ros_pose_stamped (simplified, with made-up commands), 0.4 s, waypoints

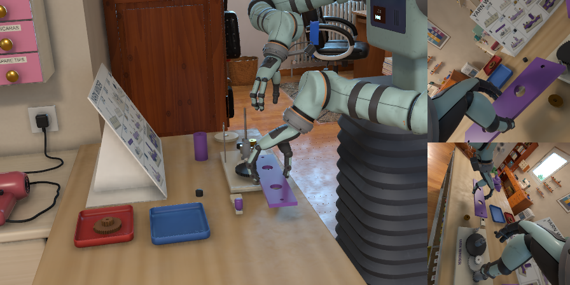R 383 -12 185, 2 -2 -100, 75 67 1, 56, tips 13 5 105, 20 73 105, 5 73 105. L 437 243 102, 0 0 -100, -100 4 0, 48, tips 12 -10 104, 20 -70 105, 5 -71 105. Base. Camera 667 1201 529, -11 -94 -34, -99 14 -6
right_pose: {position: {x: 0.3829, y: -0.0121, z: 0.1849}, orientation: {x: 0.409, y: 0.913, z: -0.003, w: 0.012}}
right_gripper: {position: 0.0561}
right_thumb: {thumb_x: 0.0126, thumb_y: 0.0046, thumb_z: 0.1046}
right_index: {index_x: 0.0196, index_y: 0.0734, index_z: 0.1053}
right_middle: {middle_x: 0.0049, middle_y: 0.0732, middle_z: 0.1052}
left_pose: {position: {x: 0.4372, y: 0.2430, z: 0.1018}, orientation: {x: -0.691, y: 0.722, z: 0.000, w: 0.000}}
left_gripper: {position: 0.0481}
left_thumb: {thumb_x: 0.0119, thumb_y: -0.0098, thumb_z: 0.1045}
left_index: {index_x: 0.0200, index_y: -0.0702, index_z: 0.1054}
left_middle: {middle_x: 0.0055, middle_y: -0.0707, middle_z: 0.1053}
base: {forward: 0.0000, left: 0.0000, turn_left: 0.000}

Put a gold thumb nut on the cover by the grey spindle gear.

right_pose: {position: {x: 0.3684, y: -0.1055, z: 0.1525}, orientation: {x: 0.193, y: 0.981, z: -0.005, w: 0.004}}
right_gripper: {position: 0.0564}
right_thumb: {thumb_x: 0.0127, thumb_y: 0.0047, thumb_z: 0.1047}
right_index: {index_x: 0.0196, index_y: 0.0735, index_z: 0.1053}
right_middle: {middle_x: 0.0049, middle_y: 0.0734, middle_z: 0.1052}
left_pose: {position: {x: 0.4362, y: 0.1162, z: 0.1689}, orientation: {x: -0.691, y: 0.723, z: 0.001, w: -0.001}}
left_gripper: {position: 0.0339}
left_thumb: {thumb_x: 0.0149, thumb_y: -0.0378, thumb_z: 0.0984}
left_index: {index_x: 0.0192, index_y: -0.0537, index_z: 0.1033}
left_middle: {middle_x: 0.0047, middle_y: -0.0583, middle_z: 0.1030}
base: {forward: 0.0001, left: 0.0000, turn_left: 0.000}
